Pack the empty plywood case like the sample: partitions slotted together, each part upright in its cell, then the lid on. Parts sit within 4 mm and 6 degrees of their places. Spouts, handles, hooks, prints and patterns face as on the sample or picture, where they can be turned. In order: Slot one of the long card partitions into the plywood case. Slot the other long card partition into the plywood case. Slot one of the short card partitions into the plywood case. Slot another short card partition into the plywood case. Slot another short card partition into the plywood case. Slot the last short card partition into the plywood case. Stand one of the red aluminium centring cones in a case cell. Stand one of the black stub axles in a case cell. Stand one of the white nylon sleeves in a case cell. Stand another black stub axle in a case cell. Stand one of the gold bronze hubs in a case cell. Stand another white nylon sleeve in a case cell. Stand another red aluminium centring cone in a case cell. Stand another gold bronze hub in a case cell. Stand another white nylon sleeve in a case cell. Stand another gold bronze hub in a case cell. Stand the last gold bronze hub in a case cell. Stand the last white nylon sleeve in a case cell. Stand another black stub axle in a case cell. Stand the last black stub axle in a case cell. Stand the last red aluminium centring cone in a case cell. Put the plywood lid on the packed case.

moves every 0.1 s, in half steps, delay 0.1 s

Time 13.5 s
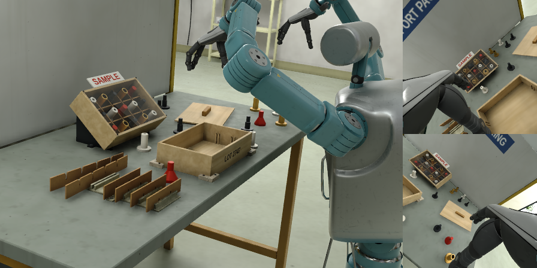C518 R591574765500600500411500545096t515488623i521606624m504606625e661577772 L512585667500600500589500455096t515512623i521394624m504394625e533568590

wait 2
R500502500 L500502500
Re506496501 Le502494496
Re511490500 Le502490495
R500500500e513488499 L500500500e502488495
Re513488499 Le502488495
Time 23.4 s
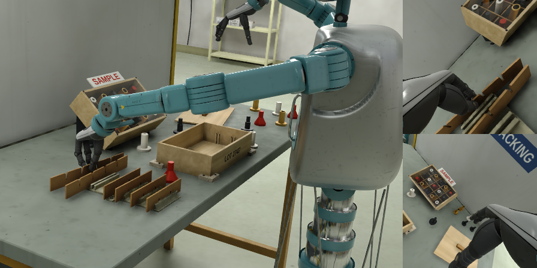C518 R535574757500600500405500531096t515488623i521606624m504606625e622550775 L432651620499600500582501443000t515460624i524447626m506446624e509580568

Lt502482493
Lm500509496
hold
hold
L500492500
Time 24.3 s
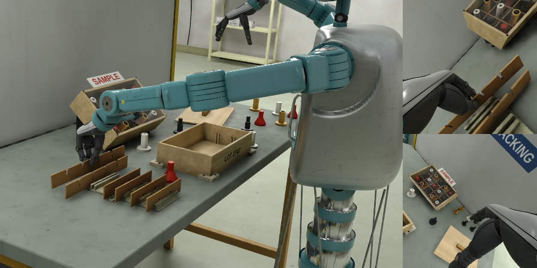C518 R535574757500600500405500531096t515488623i521606624m504606625e622550775 L433644621499600500582501443000t516460624i525447626m507447625e509576566

L542452534500498500500
L558460548
L571470556499498502500
L579476564499496502500e500478496
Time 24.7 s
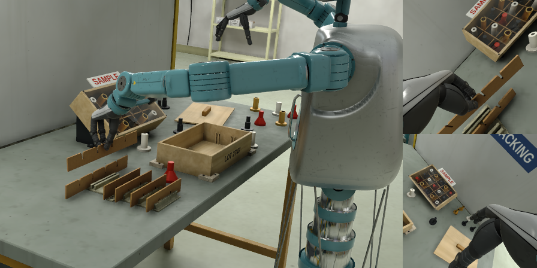C518 R535574757500600500405500531096t515488623i521606624m504606625e622550775 L445636630498600500583501444000t516460624i525447626m507447625e510570561

L580476566e498480504
L582476567500496500500e494486513
L582476567500496500500
L582482567500496500500
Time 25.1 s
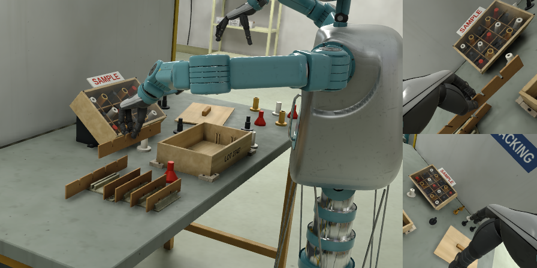C518 R535574757500600500405500531096t515488623i521606624m504606625e622550775 L463631644497600499585502447000t516460624i525447626m507447625e509567563

L582486567
L584494568499498502500
L583496570499496502500e488500562
L583498570499496502500e489500569
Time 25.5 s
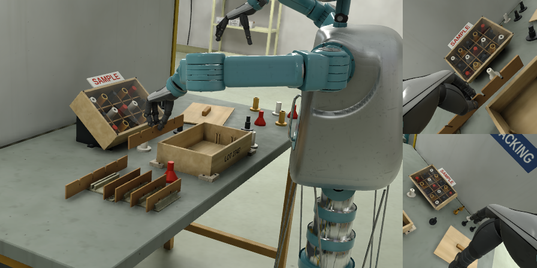C518 R535574756500600500405500531096t515488623i521606624m504606625e622550775 L481629659496600499586503449000t516460624i525447626m507447625e506568574

L584498568e493502576
L584498566500498500500
L580496566499496502500
L572498559
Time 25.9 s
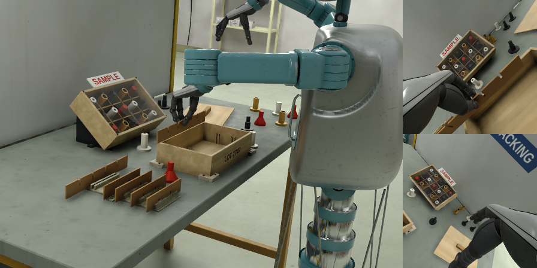C518 R535574756500600500405500531096t515488623i521606624m504606625e622550775 L499628673494600499587504451000t516460624i525447626m507447625e506569591

L559500548
L540504533500498500500e507502547
L522506519
L510504507
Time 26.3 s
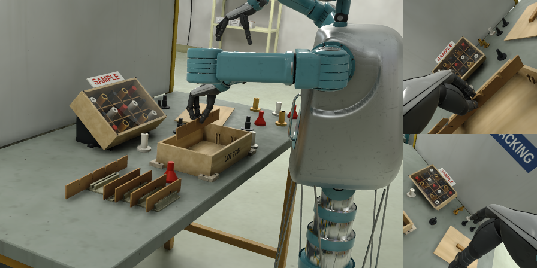C518 R535574757500600500405500531096t515488623i521606624m504606625e622550775 L509628681494600498588505452000t516460624i525447626m507447625e507570602

hold
L500500500
hold
L500500500499500502500
L499502502497500503500
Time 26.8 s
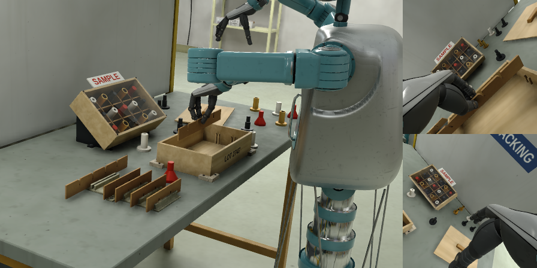C518 R535574757500600500405500531096t515488623i521606624m504606625e622550775 L509629681493600498588505452000t516460624i525447626m507447625e507570602

L499502502494500504500
L501502503493500506500
L499504502495500506500
L499506502
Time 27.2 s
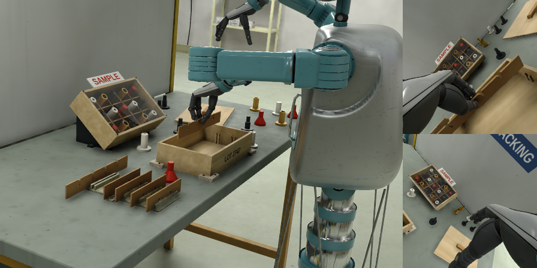C518 R535574757500600500405500531096t515488623i521606624m504606625e622550775 L509629681490599494588506452000t516460624i525447626m507447625e508570605

L500510500i496511496
L500514500
L500518500
L502518501
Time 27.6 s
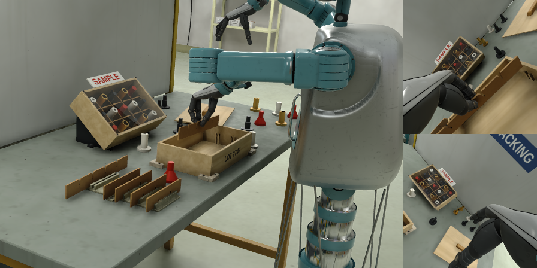C518 R535574757500600500405500531096t515488623i521606624m504606625e622550775 L509632681489599494588506452000t516460624i523447626m507447625e508572606

L501516503
L501514503
L500516500
L499518497503500499500
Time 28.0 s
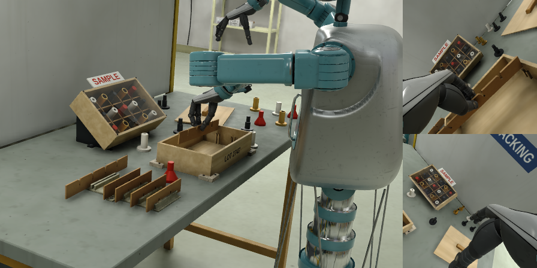C518 R535574757500600500405500531096t515488623i521606624m504606625e622550775 L509636682489599494588506452000t516460624i523447626m507447625e509574606

L498518495506500496500
L500512496
hold
hold
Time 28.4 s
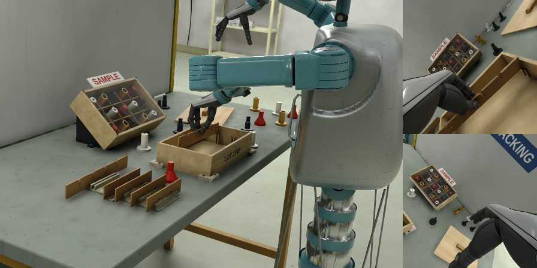C518 R535574757500600500405500531096t515488623i521606624m504606625e622550775 L509638681491600496588506452000t516460624i523447626m507447625e509576604

hold
L498504499508502497500
L496508498511502494500e495504478
L497510497508502497500
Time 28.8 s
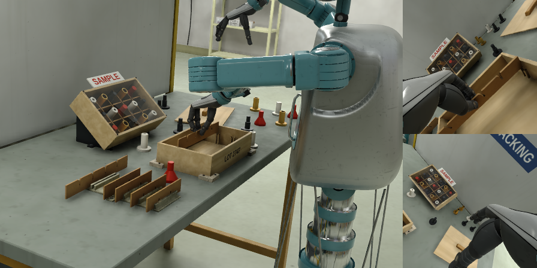C518 R535574757500600500405500531096t515488623i521606624m504606625e622550775 L509639681493600501587506452000t516460624i523447626m507447625e508577601

L500510500
L502512501
L500516500
L500522500
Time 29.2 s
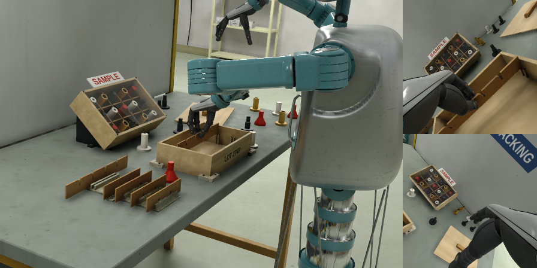C518 R535574757500600500405500531096t515488623i521606624m504606625e622550775 L509642681493600502587507451000t516460624i523447626m507447625e508578601

L500526500
L500528500
L500528500t502483494
L500524500
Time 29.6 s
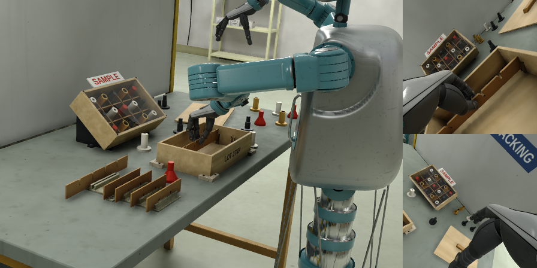C518 R535574757500600500405500531096t515488623i521606624m504606625e622550775 L509648681493600502587507451000t516461624i523447626m507447625e509582601

L500520500
L500510500
hold
hold
